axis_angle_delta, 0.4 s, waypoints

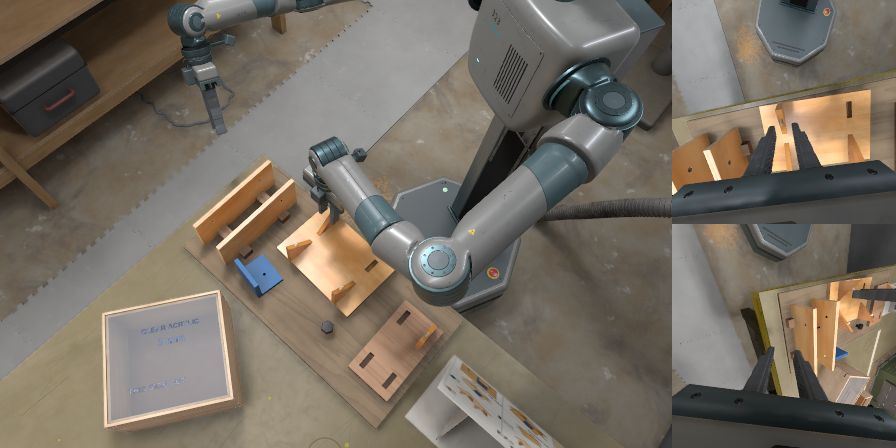R 737 -241 194, 5 50 -87, -10 86 49, 36. L 553 54 109, 0 0 -100, -38 93 0, 30. Base. Camera 772 588 1254, -18 -39 -90, -93 38 2

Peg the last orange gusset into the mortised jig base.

right position: 0.0 0.1 0.0; rotation: -0.97 -0.17 -0.15 0.1
left position: -3.7 12.2 9.0; rotation: 0.05 0.21 0.98 1.1; gripper: 3.4
base: 0.0 0.0 0.0
